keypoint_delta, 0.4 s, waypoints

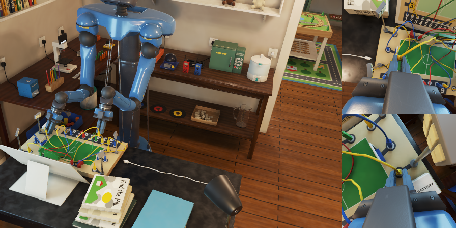R -657 1249 1629, -33 85 -41, -78 0 62, 22. L -310 1116 1477, -15 85 -51, -96 0 28, 12. Base. Camera 1306, 4 55 84, 100 -8 0

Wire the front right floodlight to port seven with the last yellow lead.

R508478509 L445518562512501496490501503 B500500500
